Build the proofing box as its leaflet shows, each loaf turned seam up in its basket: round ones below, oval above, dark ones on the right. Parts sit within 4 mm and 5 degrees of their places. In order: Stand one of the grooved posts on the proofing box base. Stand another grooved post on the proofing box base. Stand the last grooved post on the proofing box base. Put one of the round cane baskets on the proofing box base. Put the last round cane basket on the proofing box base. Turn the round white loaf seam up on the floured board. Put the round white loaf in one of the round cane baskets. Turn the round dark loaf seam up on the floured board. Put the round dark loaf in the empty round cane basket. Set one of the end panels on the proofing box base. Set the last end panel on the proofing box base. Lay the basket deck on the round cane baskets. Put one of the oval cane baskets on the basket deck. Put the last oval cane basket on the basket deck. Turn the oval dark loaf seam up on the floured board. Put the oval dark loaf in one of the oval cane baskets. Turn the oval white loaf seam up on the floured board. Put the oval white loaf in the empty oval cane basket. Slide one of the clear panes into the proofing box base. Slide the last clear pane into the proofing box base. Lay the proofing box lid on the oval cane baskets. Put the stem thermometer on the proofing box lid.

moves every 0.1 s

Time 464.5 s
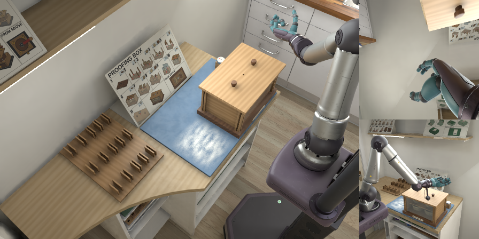C555 R606713537513461591425556535061t515509624i524585625m506585625r490540566l478539560e617646425

R473484519498523530500
R473489518499523530500
R473493518499523530500
R472498517499523530500e481509518
R472502516499523530500
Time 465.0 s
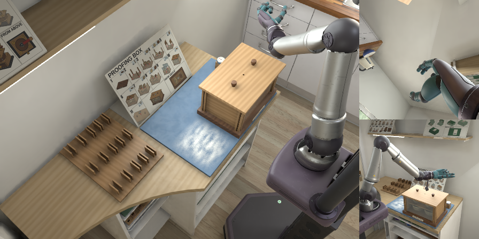C555 R596709544555479581423524559061t515509624i524585625m506585625r490540566l478539560e609648427

R472507515499522531500
R471510514500522531500
R470515512501522531500
R469519511501522531500
R469524510501522531500
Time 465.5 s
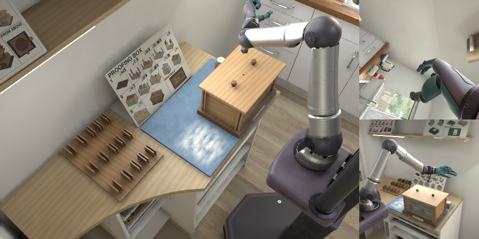C555 R585715550580510559441494581061t515509624i524585625m506585625r490540566l478539560e599654438

R468528510501522531500
R468533509502522531500
R468536508502522531500
R469538508502521531500
R471540507502521531500
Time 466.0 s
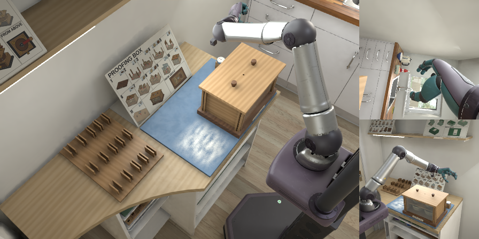C555 R571730552582546533477474594061t515509624i524585625m506585625r490540566l478539560e589667451

R473542507502521531500
R475544507502521531500
R478546507501520532500
R480549506501520532500
R483551506501519533500
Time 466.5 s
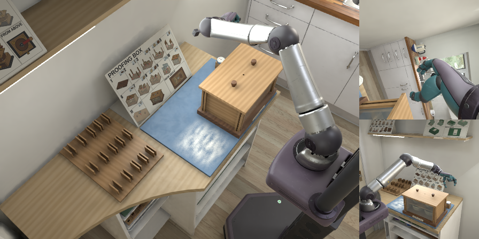C555 R560750555560579512518472594061t515509624i524585625m506585625r490540566l478539560e584682462

R484554505501519533500
R486556505501519533500
R489559505500518533500
R491559504500517531500
R492556503500515528500
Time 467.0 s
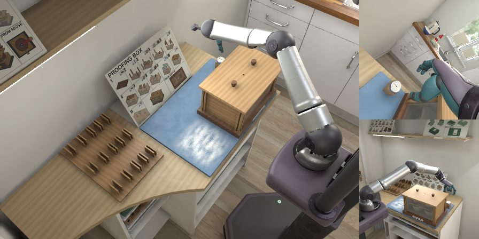C555 R552774557521598501551488585061t515509624i524585625m506585625r490540566l478539560e586694470

R494547501500511522500
R496536501500507515500
R498521500
hold
R500502499500501501500
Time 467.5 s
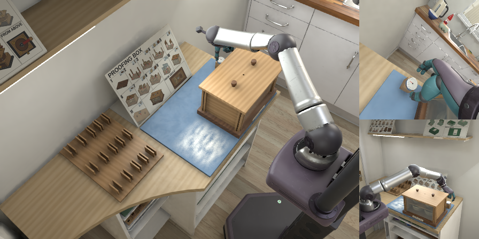C555 R550788557500600499561500579061t515509624i524585625m506585625r490540566l478539560e590700473

hold
hold
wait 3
R502499498
hold
hold
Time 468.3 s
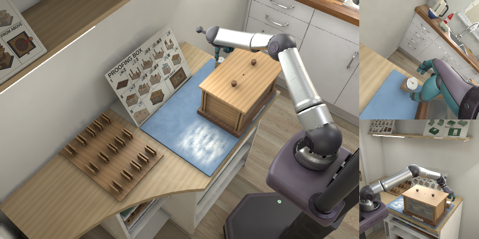C555 R550789557500600499562501579061t515509624i524585625m506585625r490540566l478539560e590700474

hold
hold
R501508498
R501517498
R501524498
R501523499
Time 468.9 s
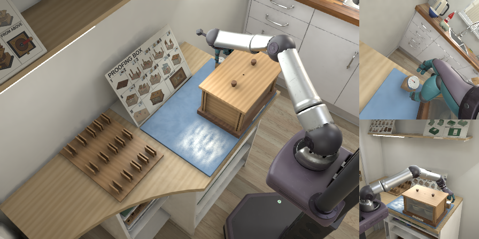C555 R550792557500600499562501579061t515509624i524585625m506585625r490540566l478539560e589703474

R501515499
hold
hold
hold
Rt500507500i500494500m500494500
Rt500513500i500488500m500488500
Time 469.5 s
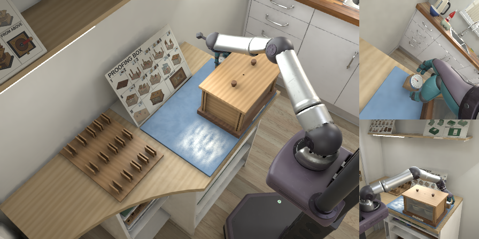C555 R550797557500600499562501579059t515510624i524584625m506584625r490540566l478539560e589705475

Ri500488500m500488500
Rt500503500i499499500m500499500
Rt500507499i499497499m500498499r500500498l501501498
Rt500511498i499496499m500496499r500500497
R501498499i500494499r500500497l501500497
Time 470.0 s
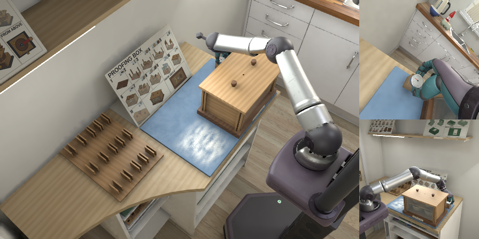C555 R550797557500600499562501579038t515521624i523574625m506574625r490540565l479539558e589705475

R501489499t501510498m500495499r500500497l501500497
R501479499t501510498i500494499r500500497
R501469499r500500497l500500498
R500464498r500500497l500500498
R497460495l500500498
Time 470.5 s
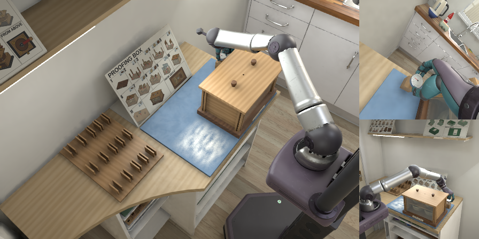C555 R550789557500600499562501578037t515522624i524574625m506574625r490540560l479539555e590700474

R493455491501500499500r500501497l500501498
R490448484
R489442477502500498500
R492439470r500501498l500501499
R497439464501499499500
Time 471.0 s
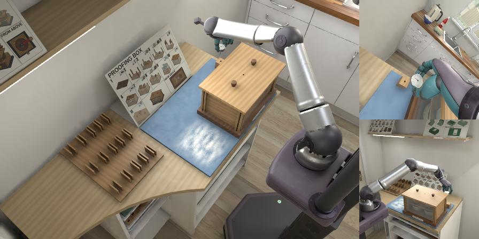C555 R547768550501600501562498578037t515522624i524574625m506574625r490541557l479541552e591687468

R504441460
R509443457t502510499r499502499l500501499
R513447453500499500500
R516453449
R520464444499500500500
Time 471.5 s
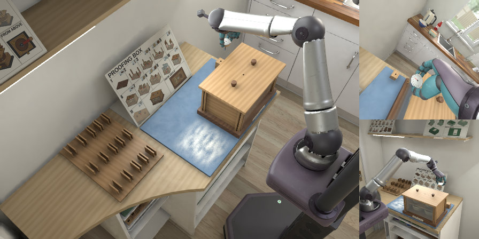C555 R550746533501600502561497579037t516522624i524574625m506574625r490543556l478542551e600666455

R525475441498500500500
R529488438
R531497438498501501500
R531506440
R529511446498501501500
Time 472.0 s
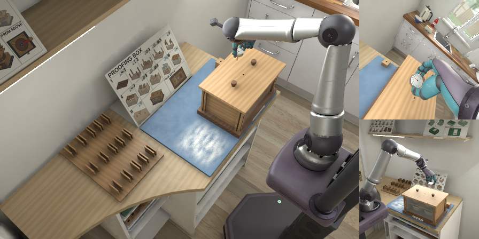C555 R560740511500600501561499579037t516522624i524574625m506574625r490543556l478542551e611651436

R522515460
R514516474
R507512487
Rt500509498i498494499
R502502498
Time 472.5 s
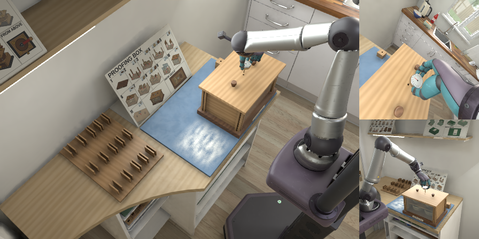C555 R567745498500600500561500579037t516522624i524574625m506574625r490543556l478542551e613648429

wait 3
Rt501511498
R501500499
R501503499
R500508498
R500512498
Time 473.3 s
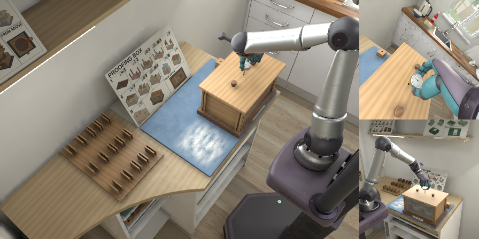C555 R567747498500600500562500579037t516522624i523574625m506573625r490543556l478542551e613648430

R501515499
R501520499
R501524500
R501524500
R501520499
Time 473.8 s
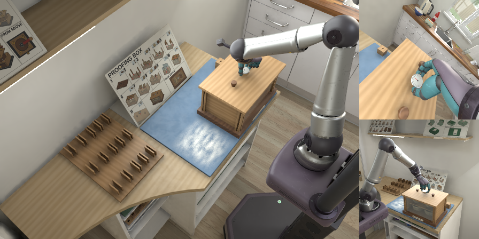C555 R567755498500600499562500579037t516522624i523574625m506573625r490543556l478542551e611651435

R501512499
hold
Rt500510498
hold
hold
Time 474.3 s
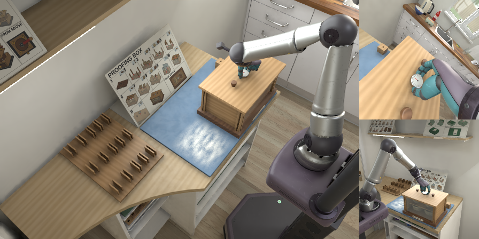C555 R567758498500600500561500579037t515522624i523574625m506573625r490543556l478542551e610652436

Rt500505499i500497500m500498500
Rt501500500i500500501m500499500
Rt500498500i500502500m500502500
Rt500496500i500504500m500504500
Rt500488500i500511500m500511500r500499502l500499501
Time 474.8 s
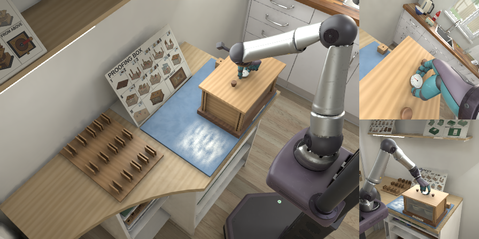C555 R567758498500600500561500579042t515519624i523576625m506576625r490543556l478542551e610652436

Rr501496504l501498505
Rt500492500i500506500r500499505l500499503
Rr500499503l501498506
Rr500501505
hold
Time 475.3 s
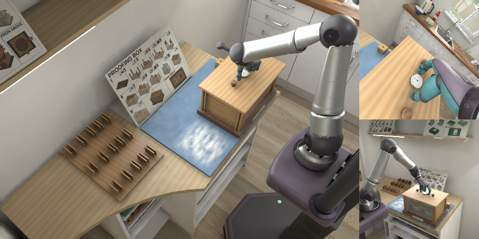C555 R567758498500600500561500579062t515508624i523585626m506585625r490541561l478540556e610652436

Rl500500502
Rr500500502
hold
Rr500499501
R501494500r500499501
R501486499
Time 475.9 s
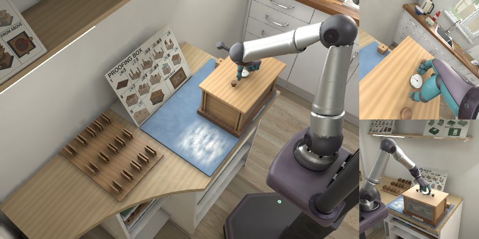C555 R567758498500600500561500579062t515508624i523585626m506585625r490540566l478539559e610652436

R502475496
R504466489
R508462478
R513464464
R516467454
